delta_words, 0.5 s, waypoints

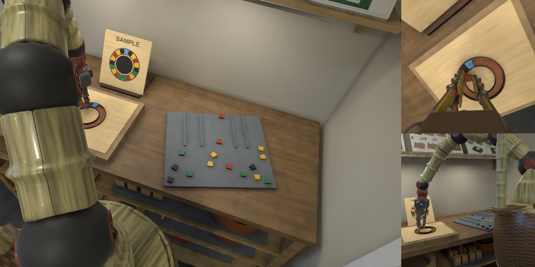R -376 812 800, -6 100 7, 68 9 -73, 21. Base. Camera 1768, 9 76 64, 99 -11 0

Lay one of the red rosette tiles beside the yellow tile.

R left 31 down 3 away 9 tipaway 1 cw 1 tipleft 1 close 4 B500500500
